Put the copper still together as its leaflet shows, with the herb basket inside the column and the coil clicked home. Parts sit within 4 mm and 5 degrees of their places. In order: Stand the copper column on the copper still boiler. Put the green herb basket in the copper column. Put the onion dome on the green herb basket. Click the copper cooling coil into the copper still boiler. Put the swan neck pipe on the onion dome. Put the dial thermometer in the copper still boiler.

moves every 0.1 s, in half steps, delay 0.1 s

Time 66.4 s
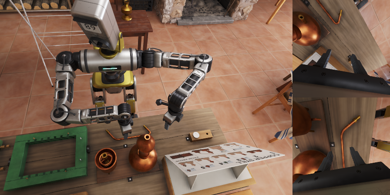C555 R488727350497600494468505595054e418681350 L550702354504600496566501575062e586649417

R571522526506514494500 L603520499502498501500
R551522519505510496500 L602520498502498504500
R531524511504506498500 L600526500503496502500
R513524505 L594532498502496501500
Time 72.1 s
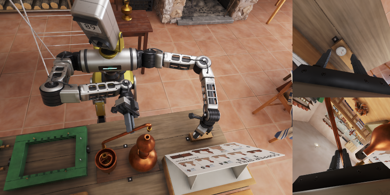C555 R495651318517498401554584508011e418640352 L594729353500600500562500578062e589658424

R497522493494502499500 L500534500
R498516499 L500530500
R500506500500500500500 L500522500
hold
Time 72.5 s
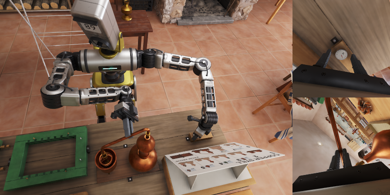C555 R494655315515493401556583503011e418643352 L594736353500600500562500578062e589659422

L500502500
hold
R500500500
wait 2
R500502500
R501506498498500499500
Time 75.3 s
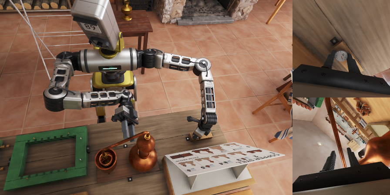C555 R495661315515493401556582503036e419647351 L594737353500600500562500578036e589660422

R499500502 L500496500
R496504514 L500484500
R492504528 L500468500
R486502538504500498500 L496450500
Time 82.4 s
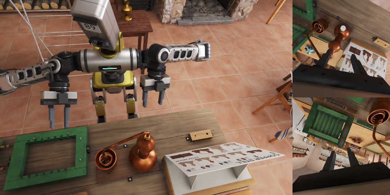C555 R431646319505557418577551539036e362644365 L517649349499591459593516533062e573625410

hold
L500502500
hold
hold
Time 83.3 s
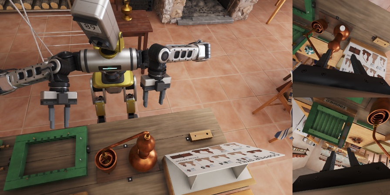C555 R431646319505557418577551539036e362644365 L518649349500591459594515532062e573625410

done
